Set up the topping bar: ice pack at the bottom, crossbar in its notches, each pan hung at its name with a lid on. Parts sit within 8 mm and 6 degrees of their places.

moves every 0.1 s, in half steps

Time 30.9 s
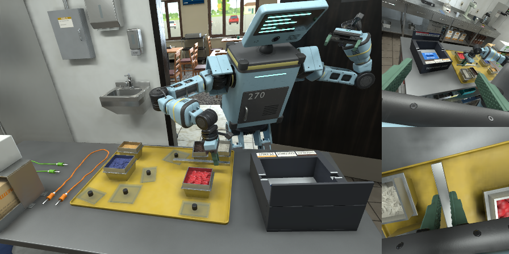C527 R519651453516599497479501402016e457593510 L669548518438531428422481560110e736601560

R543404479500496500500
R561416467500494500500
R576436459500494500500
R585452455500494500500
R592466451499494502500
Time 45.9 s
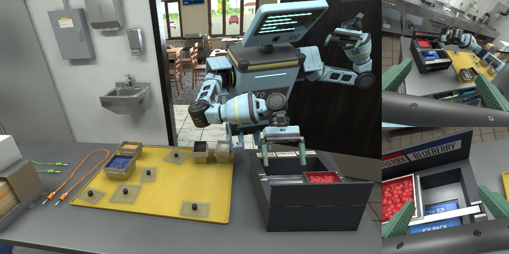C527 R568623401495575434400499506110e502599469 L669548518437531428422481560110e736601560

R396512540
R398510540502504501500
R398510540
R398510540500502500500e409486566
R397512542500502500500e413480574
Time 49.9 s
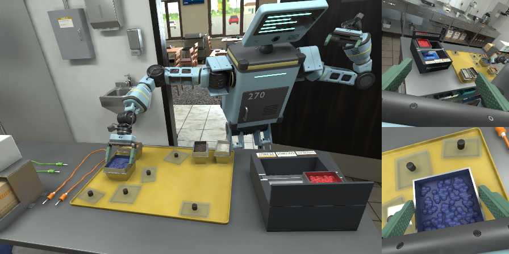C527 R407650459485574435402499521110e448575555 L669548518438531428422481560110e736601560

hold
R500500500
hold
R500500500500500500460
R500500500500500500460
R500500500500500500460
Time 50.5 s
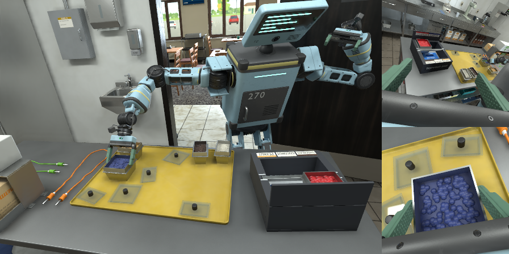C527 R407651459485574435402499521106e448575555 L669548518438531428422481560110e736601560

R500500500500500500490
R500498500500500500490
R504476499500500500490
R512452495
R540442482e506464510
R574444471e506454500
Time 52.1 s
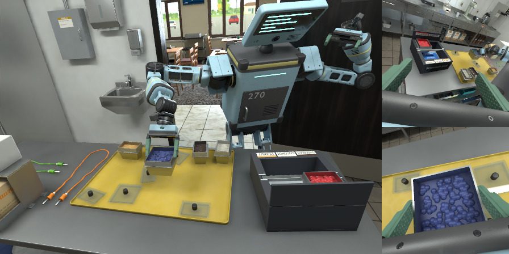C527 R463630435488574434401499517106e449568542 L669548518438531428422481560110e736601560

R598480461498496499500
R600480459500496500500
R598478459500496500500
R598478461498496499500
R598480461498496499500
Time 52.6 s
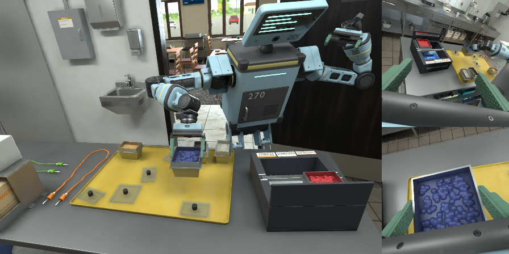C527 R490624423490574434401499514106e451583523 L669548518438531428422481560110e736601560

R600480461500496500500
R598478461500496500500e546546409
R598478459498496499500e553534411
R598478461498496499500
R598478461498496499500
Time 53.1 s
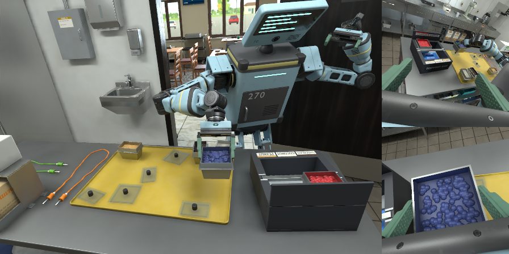C527 R517619412492574433401499510106e464595498 L669548518438531428422481560110e736601560

R598482461
R600480461501496498500
R600480461
R598480461498496499500
R600486461498496499500
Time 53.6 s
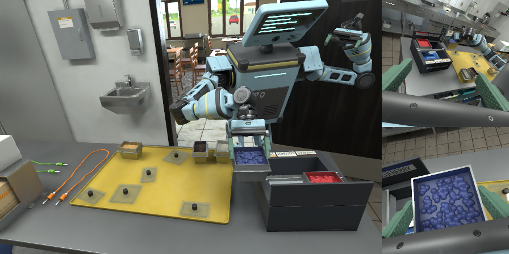C527 R544615400494574433400499507106e487599478 L669548518438531428422481560110e736601560

R600490461498496499500
R598500461e586490457
R593510463
R570524473500498500500
R542534484
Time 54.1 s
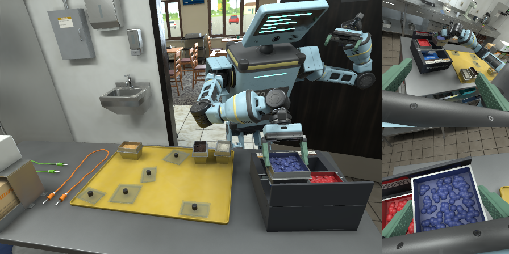C527 R569617390495574433400499505106e509598467 L669548518438531428422481560110e736601560

R514526494
hold
hold
hold
R502524501
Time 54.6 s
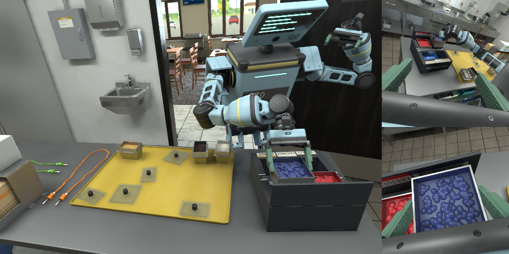C527 R571620389496574433400499505106e511599467 L669548518438531428422481560110e736601560

R504550501498500501500
R502564501
R502556501
R499544502
R499526502
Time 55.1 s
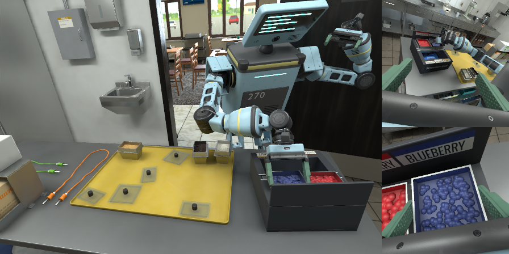C527 R572635389496573432400498505106e511606469 L669548518438531428422481560110e736601560

R499510502
R499502502
hold
hold
R500504500500500500510
hold
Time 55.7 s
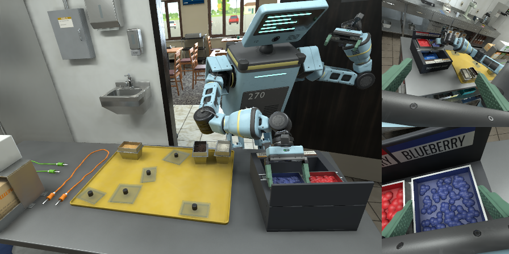C527 R572636389496573432400499505106e511607469 L669548518438531428422481560110e736601560

hold
hold
R500484500
R500456500
R490434508
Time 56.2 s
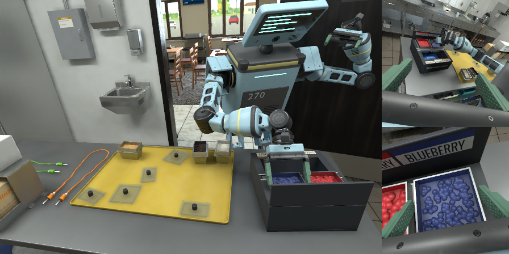C527 R572632389496573432400499505110e511605469 L669548518438531428422481560110e736601560

R471426521
R449444536500496500496
R428476551500490500500
R416506558502488501494
R413518559502488499500
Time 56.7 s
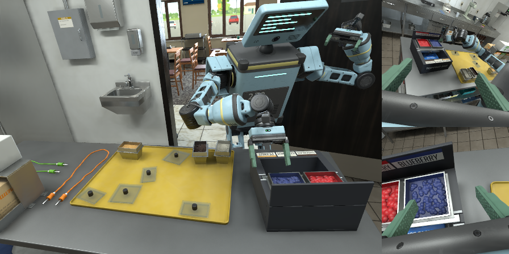C527 R556622400499573432400499499100e493602475 L669548518437531428422481560110e736601560

R417528560502488499494
R418532558502488501500e401492574
R418534558502486501494
R420534559502486501500
R420534557500488500500
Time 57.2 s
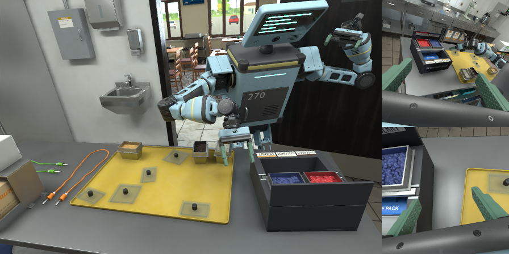C527 R534630416508574434401499487088e466600496 L669548518437531428422481560110e736601560

R420536557500488500500
R428532551502490501500
R443524540
R464516525501498498497
R485506510500498500497
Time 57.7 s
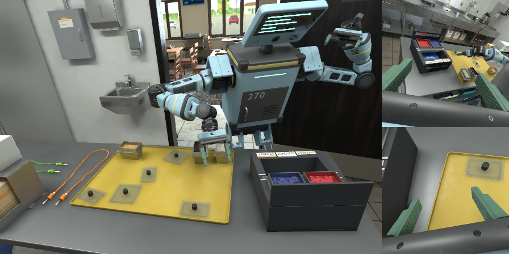C527 R517637428513575435402499480087e453590517 L669548518437531428422481560110e736601560

hold
hold
hold
hold
B497502496
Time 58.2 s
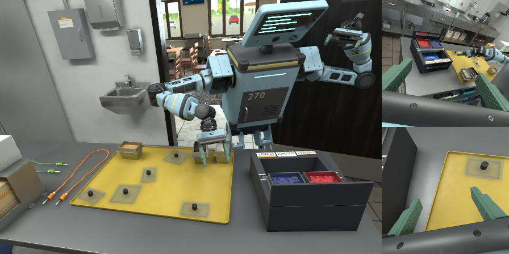C527 R516637429513575435402499479085e453589517 L669548518437531428422481560110e736601560

B488508485
B476517470
B465525456
B457530448
R503496505500500500500 B455532445
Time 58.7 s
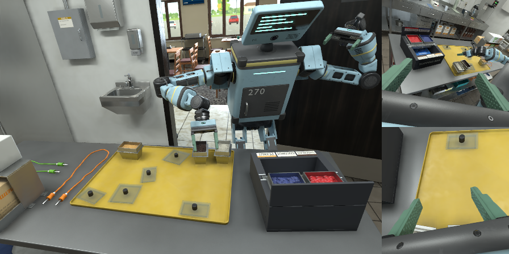C527 R507637460504575433400499494085e456589550 L671548526428531438432481571110e742601558

B458530447
B464526454
B473519466
B486510482
hold
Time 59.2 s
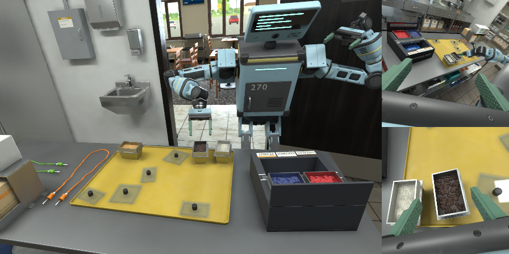C527 R503637488495574433400499507085e465589590 L674548533420531448441481579110e750601554

hold
hold
hold
hold
hold
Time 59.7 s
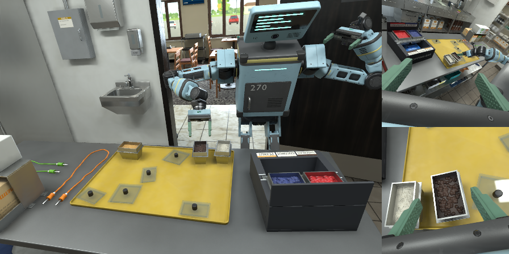C527 R502637487495575434400499506085e465589589 L673548532421531448441481579110e749601554

hold
hold
hold
hold
R499516481
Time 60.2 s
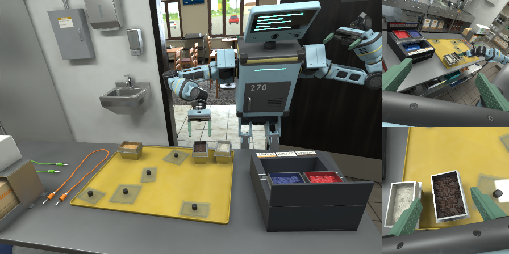C527 R502637487495575434400499507085e465589589 L673548532421531448441481579110e749601554

R496534464500502500500
R497550466
R498554479
R498546491
R501530498
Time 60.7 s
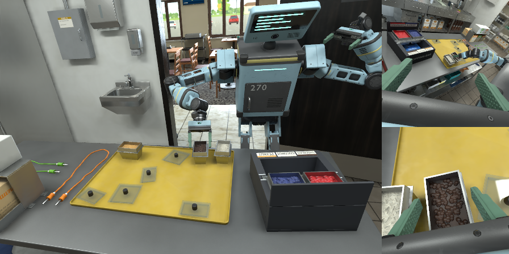C527 R501650480495575434400499507085e467597583 L673548532421531448441481579110e749601554

R500516500
hold
hold
hold
R500500500500500500460
R500500500500500500460
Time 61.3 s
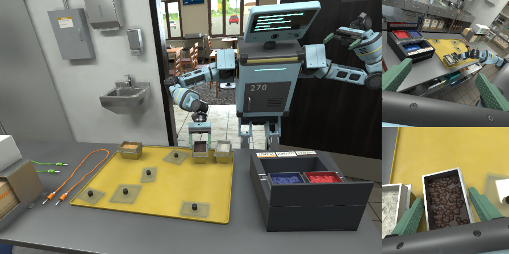C527 R501651480495575434400499507071e467598583 L673548532421531448441481579110e749601554

R500500500500500500460
R500500500500500500460
R500500500500500500490
R500500500500500500490
R500486500500500500490
R500462500
R505430497
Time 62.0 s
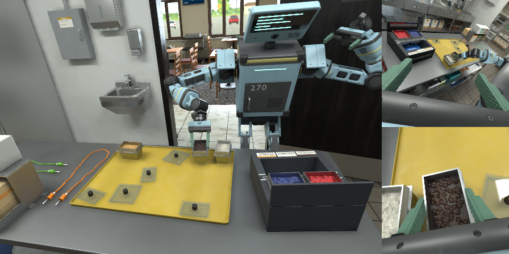C527 R501648480495575434400499507066e467597583 L673548531421531448441481579110e749601554

R514408495
R527402487
R542408476
R557422466e516506434
R569436459
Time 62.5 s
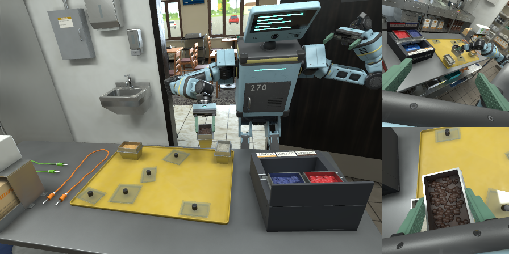C527 R510624475494575434400499507066e469595573 L673548532421531448441481579110e749601554

R579450455
R586462453498498499500
R587470449
R588480450
R590486450
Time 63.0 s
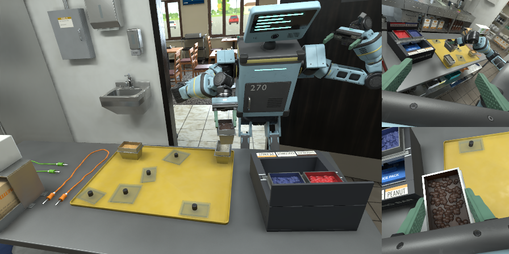C527 R533615461495575434400499507066e482599547 L673548531421531448441481579110e749601554

R590490450
R590490450e570494428
R590492450e572490435
R588490450500498500500
R590490450
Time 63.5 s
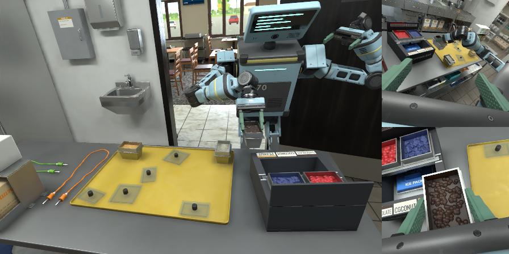C527 R558613447495575434400499506066e502598527 L673548531421531448441481579110e749601554

R590492450
R590492450
R589494448
R591496448499498498500
R590498450
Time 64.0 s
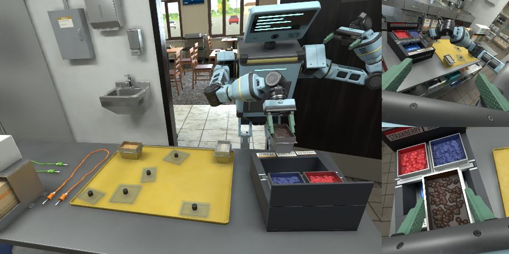C527 R582611433496575434400499506066e528594515 L673548531421531448441481579110e749601554

R588502450
R586510451
R584520452
R571530461
R546538475e563492505
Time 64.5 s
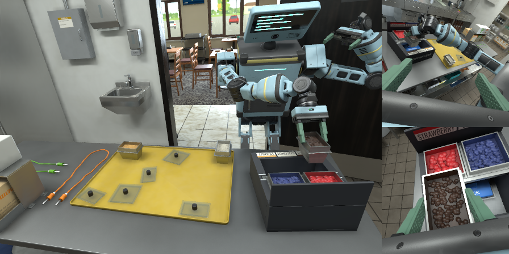C527 R604615420496574433400499505066e556588513 L673548531421531448441481579110e749601554

R520532487e528496504
R504516495e508498502
R498504499
hold
hold
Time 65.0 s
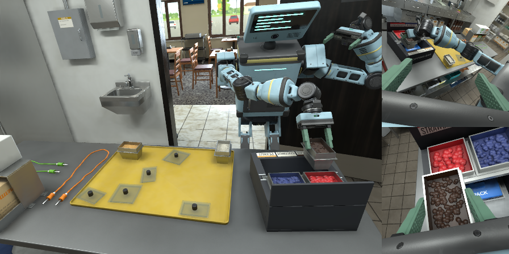C527 R608620418496574433400499505066e560588513 L673548531421531448441481579110e749601554

hold
R499524498499500502500
R499550496
R501562498499498502500
R502552499
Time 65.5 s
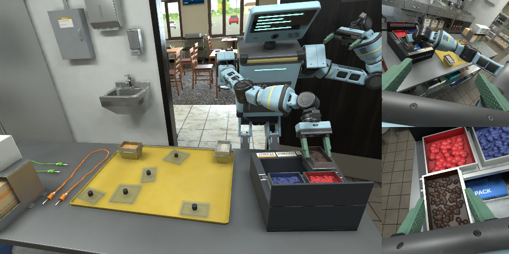C527 R608631417496574433400498504066e561592514 L673548531421531448441481579110e749601554

R500540500500500500500
R501526502
R501512502
hold
hold
R500502500500500500510
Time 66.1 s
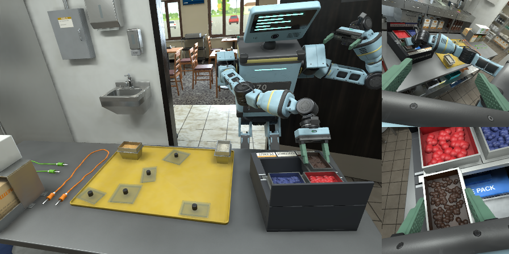C527 R608636417496574433400499505066e562595514 L673548532421531448441481579110e749601554

R500502500500500500505
hold
hold
R500496500
R500474500
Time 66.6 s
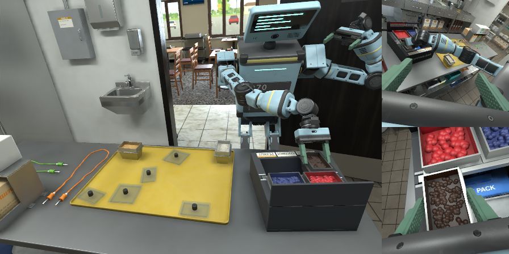C527 R608636417496574433400499505071e562595514 L673548531421531448441481579110e749601554

R495450503
R479440515
R459448534500500500503
R438470551500502500500
R425492562502504501506
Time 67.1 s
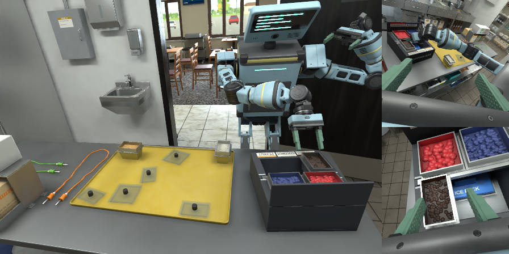C527 R600623424496574433400499505071e546593513 L673548532420531448441481579110e749601554

R420508565502506501500
R419514567502506501509
R419516567502506501500
R421518568502506499504
R421520568502506499500
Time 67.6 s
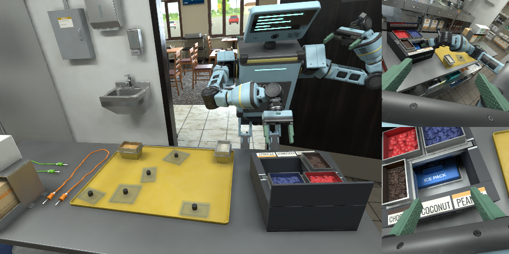C527 R579626443492574434401499510084e519599519 L673548532420531448441481579110e749601554

R419520567502506501500
R421520568502506501500
R421520568502508501500
R421522568502508499500
R419520567502506499503
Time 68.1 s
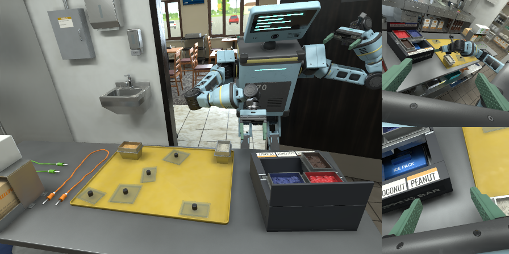C527 R558631461489575435401499516084e497604533 L673548532420531448441481579110e749601554

R421520568502506501500
R421520568502506501500e430494572
R422520566502506501500e433488577
R427518563e440486581
R442514553500502500500
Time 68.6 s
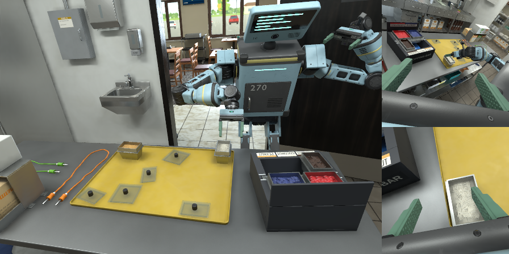C527 R538636478486576436402499521087e478602554 L673548532420531448441481579110e749601554

R457510536500502500500
R476506518
hold
hold
hold
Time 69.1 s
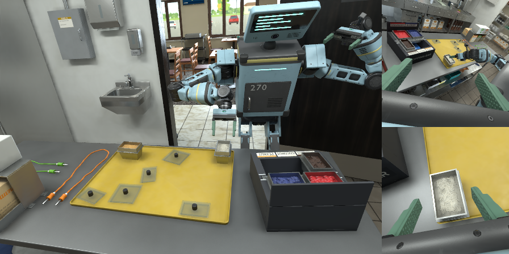C527 R531638485485576436402499522087e474601562 L673548531421531448441481579110e749601554

hold
hold
R495516480
R492532462501502498500
R493546465
R494552478
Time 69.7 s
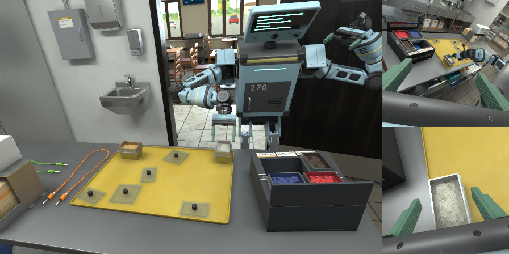C527 R529644479485576437403500523087e476604560 L673548531421531448441481579110e749601554

R496546491
R500532500
R502516501
hold
hold
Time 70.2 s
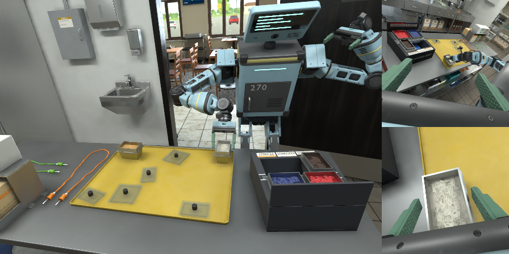C527 R529651478486576437403500522087e476607560 L673548532421531448441481579110e749601554

hold
R499500502500500500460
R498500501500500500460
R500500500500500500460
hold
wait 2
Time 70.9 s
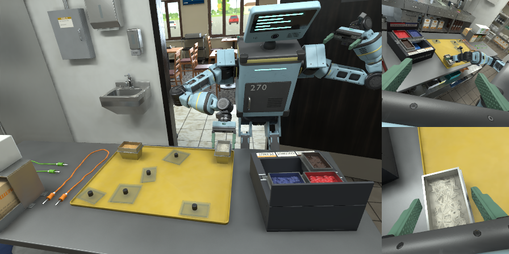C527 R529651478486576437403500522080e476607560 L673548532421531448441481579110e749601554

R500500500500500500460
R500500500500500500460
R500500500500500500490
R500500500500500500490
R500484500500500500490
R500458500e495478495
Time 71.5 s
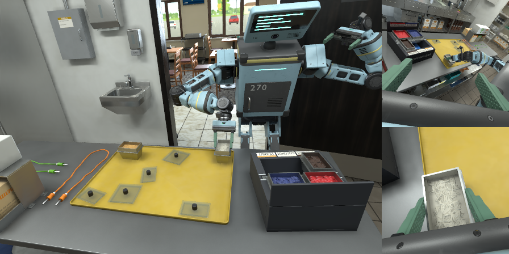C527 R529649478486576437403500522066e476607560 L673548531421531448441481579110e749601554

R504428495e495468486
R511406489499498502500e503466474
R527400476499496502500e514470458
R540406461498494499500e528474443
R551420450498494499500e541478433
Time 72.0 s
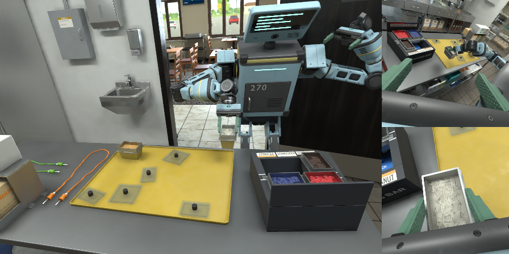C527 R535625471487576436402500519066e479598551 L673548532421531448441481579110e749601554

R560434440500494500500e554480424
R569448432500494500500e563482422
R573462429500494500500
R576470428498494501500
R576480426498492501500
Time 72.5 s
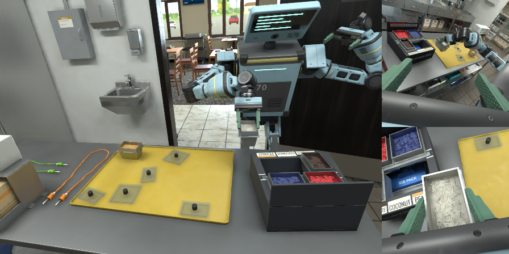C527 R555613452490576436401499514066e497594531 L673548531421531448441481579110e749601554

R577486424498492499500
R577490422498494499500
R579494422498494501500
R579500424498494501500
R577506424498494499500
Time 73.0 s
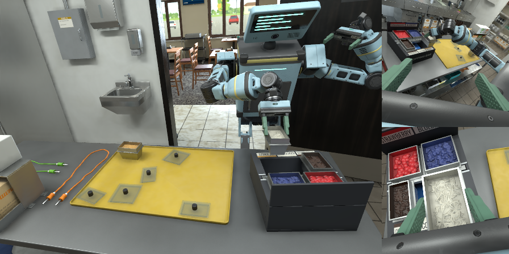C527 R576612430494575435400498508066e521590517 L673548531421531448441481579110e749601554

R575518425498494499500
R561530438
R540540459498498499500
R518534480498498499500
R504518493
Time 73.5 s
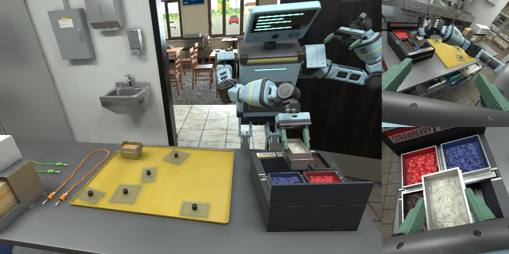C527 R588620418496575434400498505066e540590513 L673548531421531448441481579110e749601554

hold
hold
hold
R500526500
R498552501502502499500
R498564501
